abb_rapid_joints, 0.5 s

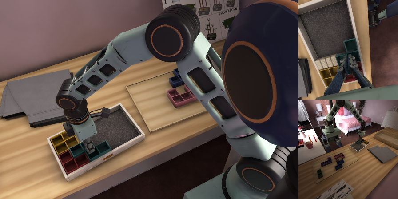R joints -26 42 20 98 -20 44 -40, 424 340 50, 1 0 -100, -99 -11 -1, 2. Torso joints 295. Camera -118 366 876, 59 -29 -76, -45 -89 -2
MoveAbsJ [-25.9,41.6,20.5,97.5,-20.0,44.2,-40.3], vmax, fine, tool0;
g_MoveTo 1.9;
Set_torso [295.4];

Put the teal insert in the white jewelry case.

MoveAbsJ [-26.3,42.7,20.0,97.2,-20.4,43.4,-39.8], vmax, fine, tool0;
g_MoveTo 19.9;
